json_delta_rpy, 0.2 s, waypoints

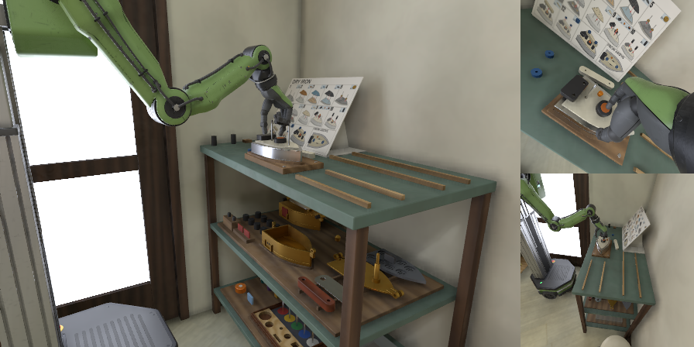R 585 -150 905, -17 0 -98, 98 1 -17, 28, tips 15 17 124, 15 76 125, 6 44 74, -10 40 66. Base. Camera -17 -1010 1050, 52 81 -26, 84 -54 -1

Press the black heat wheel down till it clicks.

{"arm": {"position": {"x": -0.6, "y": 2.8, "z": -4.0}, "rotation": {"roll": 0.3, "pitch": -0.1, "yaw": 0.1}, "grip": 0.30, "thumb": {"thumb_x": -0.1, "thumb_y": 0.0, "thumb_z": 0.0}, "index": {"index_x": 0.0, "index_y": 0.3, "index_z": 0.0}, "middle": {"middle_x": 0.0, "middle_y": -0.1, "middle_z": -0.7}, "ring": {"ring_x": -0.1, "ring_y": 0.7, "ring_z": -0.2}}, "base": {"forward": 0.0, "left": 0.0, "turn_left": -0.1}}
